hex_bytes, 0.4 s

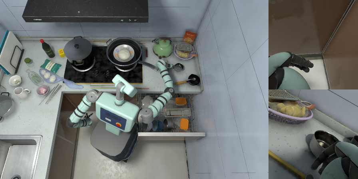R 355 1572 987, 5 95 31, 100 -5 0, 5, tips 14 27 91, 15 52 92, 6 36 62. L -500 1955 596, 27 61 74, 84 -53 14, 81, tips 13 10 103, 18 -89 104, 3 -89 105. Base. Camera 2390, 0 91 42, 100 0 0

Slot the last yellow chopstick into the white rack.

7B57FC8CE800800800F04800800800800800800800800800800800800800800800000800800800800800800800800800800800800
